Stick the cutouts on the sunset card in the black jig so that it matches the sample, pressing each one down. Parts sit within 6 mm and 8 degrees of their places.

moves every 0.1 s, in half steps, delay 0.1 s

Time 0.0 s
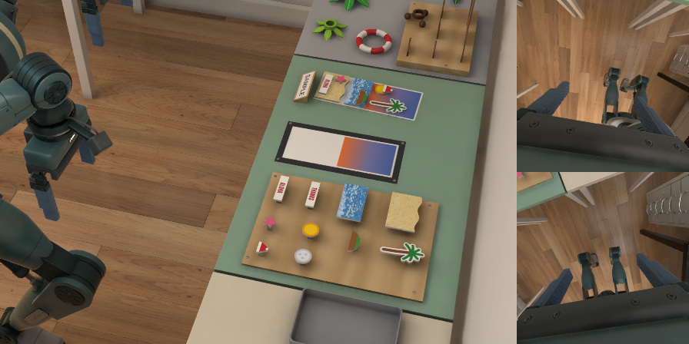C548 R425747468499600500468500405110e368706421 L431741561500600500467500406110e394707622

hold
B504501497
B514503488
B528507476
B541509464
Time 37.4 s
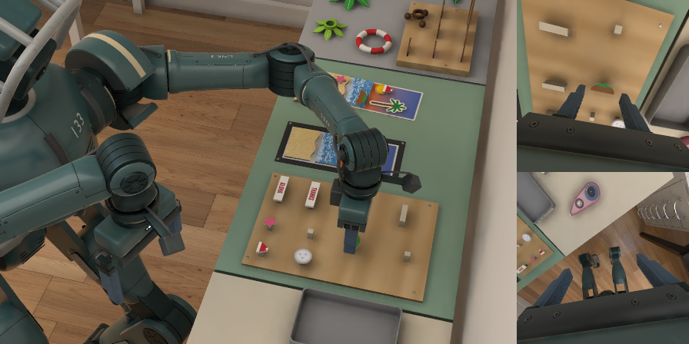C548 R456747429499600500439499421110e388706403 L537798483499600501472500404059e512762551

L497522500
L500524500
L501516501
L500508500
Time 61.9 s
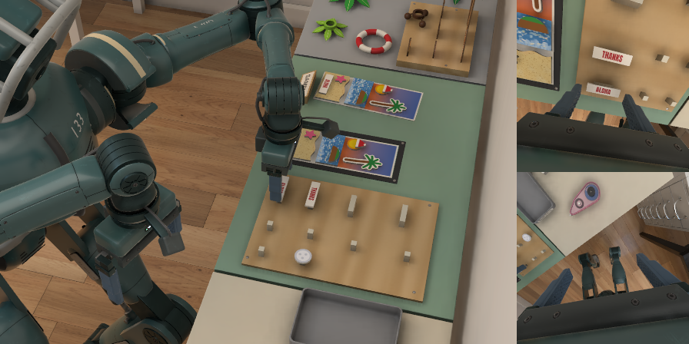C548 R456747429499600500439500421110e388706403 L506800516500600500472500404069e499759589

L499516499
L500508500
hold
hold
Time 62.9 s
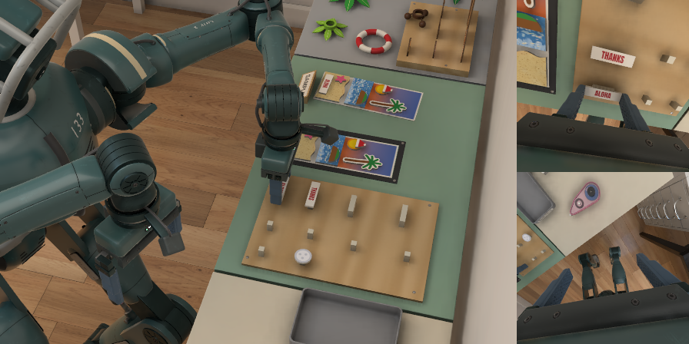C548 R456747429499600500439500421110e388706403 L506803515500600500472500404059e499760589

L503484511
L507480530
L513478557
L520480584
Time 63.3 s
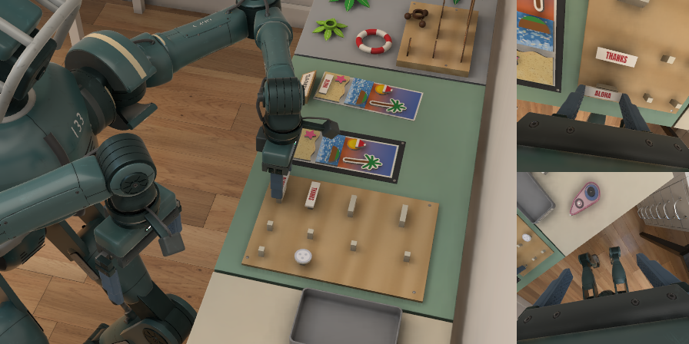C548 R456747429499600500439500421110e388706403 L507800518500600500472500404059e497760591

L524494605
L526512612
L523528601
L519534582
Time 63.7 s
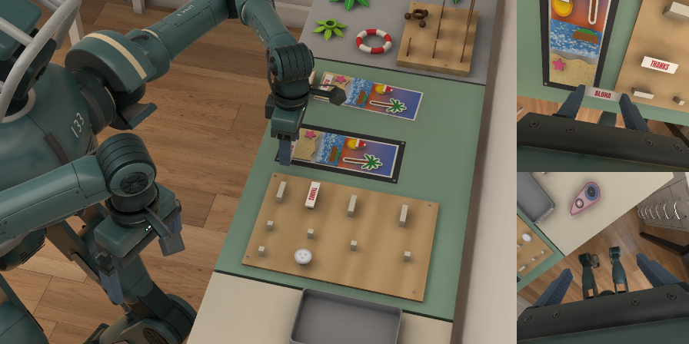C548 R456747429499600500439500421110e388706403 L512799538499600500472499404059e483757606

L512532555
L507526530
L503518511501500499500
hold
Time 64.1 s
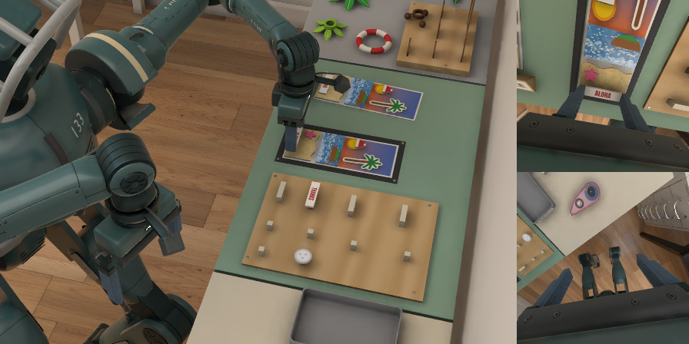C548 R456747429499600500439500421110e388706403 L514805550499600500472500404059e473755613

hold
hold
L499504499
L497508497500498500500
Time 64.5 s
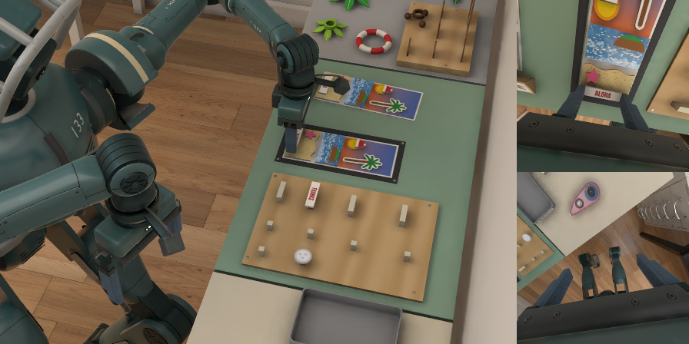C548 R456747429499600500439500421110e388706403 L514807551500600500472500404059e473755613

L497508497
L499504499500500500510
L500502500500500500506
hold
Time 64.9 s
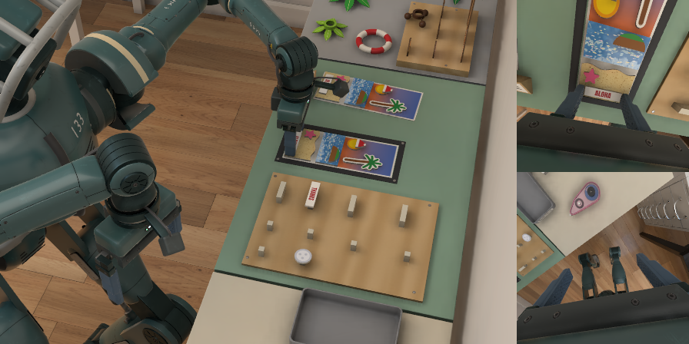C548 R456747429499600500439500421110e388706403 L514808550500600500473500404066e473755613

hold
hold
L501492499
L503486500500500500469
hold
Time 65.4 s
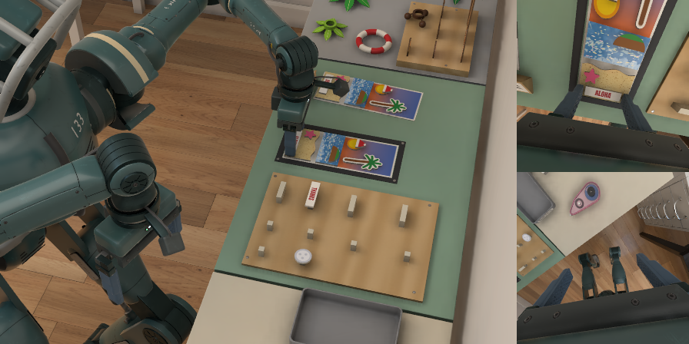C548 R456747429499600500439500421110e388706403 L514808550500600500473500404065e473755613

hold
hold
hold
hold
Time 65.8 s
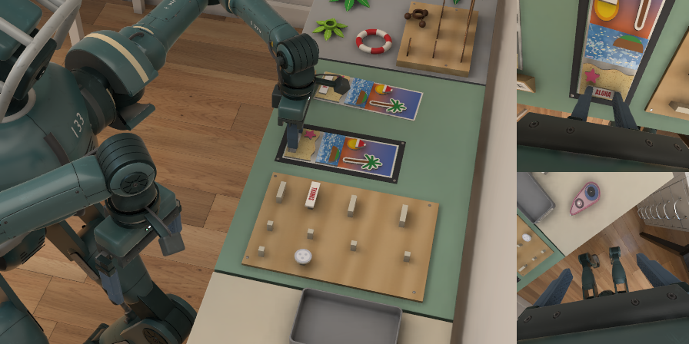C548 R456747429499600500439500421110e388706403 L514806550500600500473500404034e473755613

hold
L500504500
L500510500
L500514500e503510500
L500512500e500508500
L500512500
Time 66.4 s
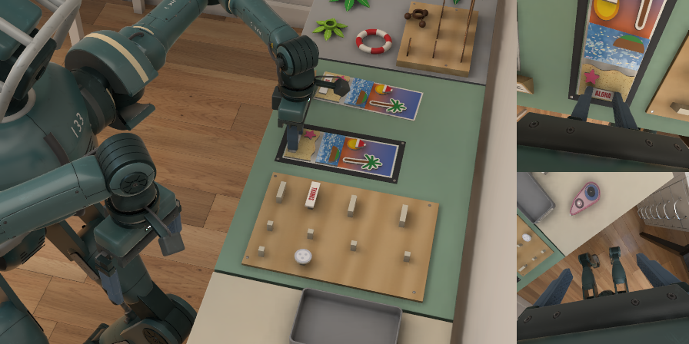C548 R456747429499600500439500421110e388706403 L514807550500600500473500404034e473756613

hold
hold
L500498500
L497478500500500503540
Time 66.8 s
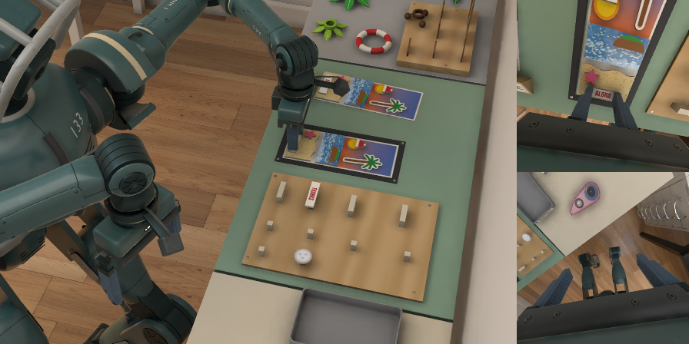C548 R456747429499600500439500421110e388706403 L514807550500600500473500404034e473756613

L494448500500500500540
L490420501500500500540
L484402504500500500540
L480400505500500500540
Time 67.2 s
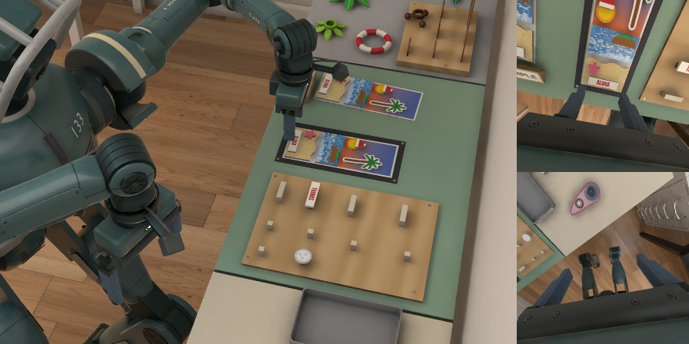C548 R456747429499600500439500421110e388706403 L513795551500600500473500404061e474756613

L480420505500500500540
L484446504501500501536
L489462503
Re501500501 L489464503e503488497
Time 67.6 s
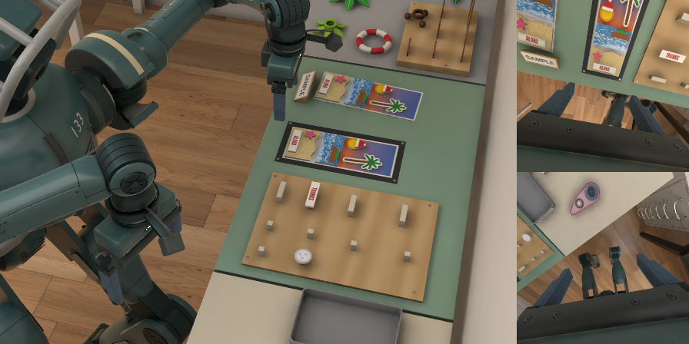C548 R456747429499600500439500421110e388706403 L509780552500600501473501404097e476756612

L489464503e494474500
L487464504e487468507
L487468504e487468504
L491480503
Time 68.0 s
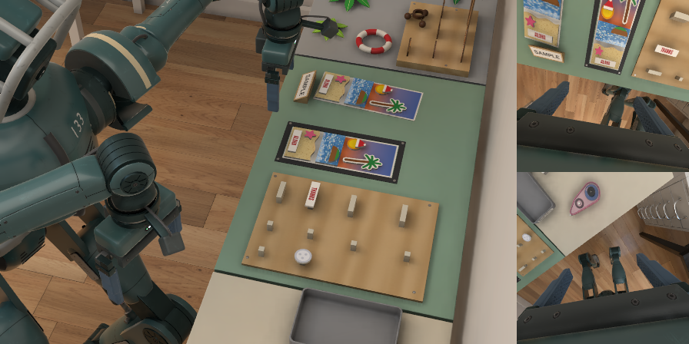C548 R456747429499600500439499421110e388706403 L507774552499600501473501404110e475752611

hold
hold
hold
hold
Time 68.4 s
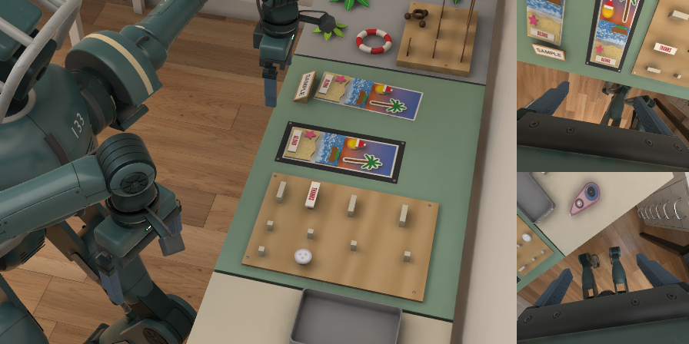C548 R456747429499600500439500421110e388706403 L506771553499600501473501404110e474749612

hold
hold
hold
hold
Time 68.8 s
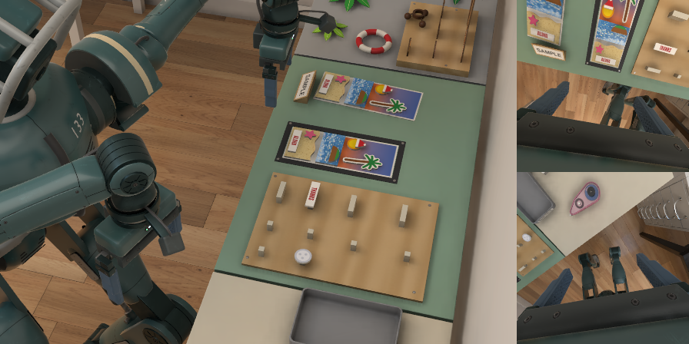C548 R456747429499600500439500421110e388706403 L506771553499600501473501404110e474749612

hold
hold
hold
hold
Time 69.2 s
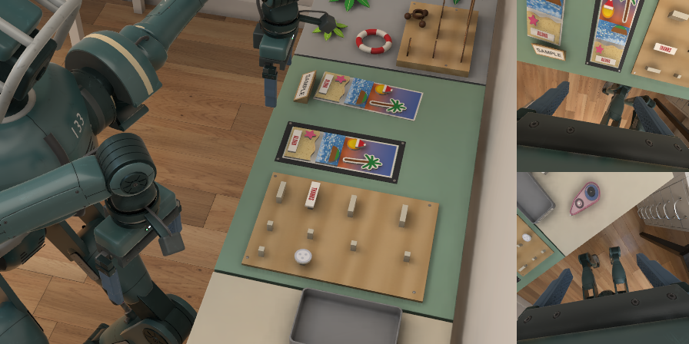C548 R456747429499600500439500421110e388706403 L506771553499600501473501404110e474749612

done
